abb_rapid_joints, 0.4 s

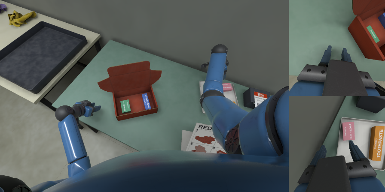R joints 32 36 59 -24 -83 59, 547 -615 109, -5 -44 -89, -100 2 4, 76. L joints 14 -4 104 31 -79 -53, 500 202 64, 45 -41 -80, -63 -77 4, 35. Torso joints 705. Base. Head -12 61. Camera 94 -14 833, 47 -10 -88, -21 -98 0
T_ROB_R: MoveAbsJ [32.2,36.3,58.5,-23.8,-83.0,58.9], vmax, fine, tool0;
T_ROB_R: g_MoveTo 76.0;
T_ROB_L: MoveAbsJ [13.6,-4.3,104.1,30.7,-78.5,-52.6], vmax, fine, tool0;
T_ROB_L: g_MoveTo 35.3;
Set_torso [705.3];
Set_base [0.0,0.0,0.0];
Set_head [-12.0,61.1];

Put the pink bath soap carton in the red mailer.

T_ROB_R: MoveAbsJ [41.8,36.6,54.6,-17.2,-79.8,56.8], vmax, fine, tool0;
T_ROB_L: MoveAbsJ [13.7,-4.2,103.9,30.7,-78.5,-52.6], vmax, fine, tool0;
Set_base [0.1,0.0,0.0];
